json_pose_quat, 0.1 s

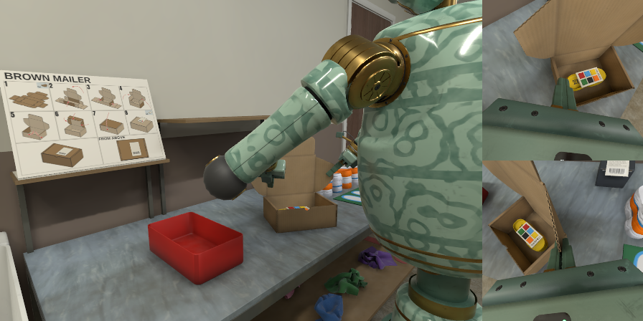R 512 -147 172, 54 43 -73, 65 -76 4, 2. L 508 135 167, 54 -43 -72, -65 -76 -4, 0. Base. Camera -324 652 422, 89 -43 -17, -44 -90 -2
{"right": {"position": [0.512, -0.147, 0.172], "rotation": [0.112, -0.869, -0.329, -0.352], "gripper": 0.002}, "left": {"position": [0.508, 0.135, 0.167], "rotation": [0.114, 0.867, -0.329, 0.356], "gripper": 0.000}, "base": [0.000, 0.000, 0.000]}

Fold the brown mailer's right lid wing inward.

{"right": {"position": [0.503, -0.125, 0.170], "rotation": [0.058, -0.913, -0.169, -0.366], "gripper": 0.000}, "left": {"position": [0.499, 0.116, 0.168], "rotation": [0.061, 0.911, -0.167, 0.372]}}
